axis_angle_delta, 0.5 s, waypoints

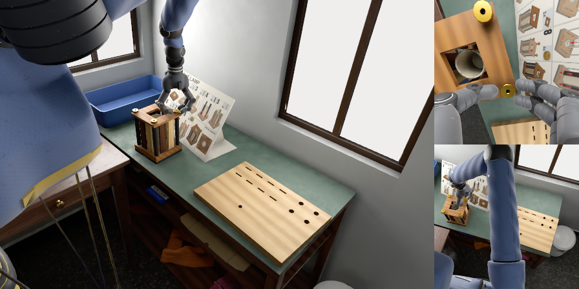R 727 111 963, -1 0 -100, 89 -46 -1, 26, tips 0 -25 159, 15 24 160, -15 23 161. Camera -178 -670 1611, 70 44 -56, 56 -83 5

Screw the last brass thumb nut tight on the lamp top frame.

position: 0.2 -0.2 -0.4; rotation: 0.14 0.03 -0.99 0.6; gripper: 1.5; thumb: 0.0 0.5 0.0; index: 0.0 -0.5 0.0; middle: 0.0 -0.6 0.0
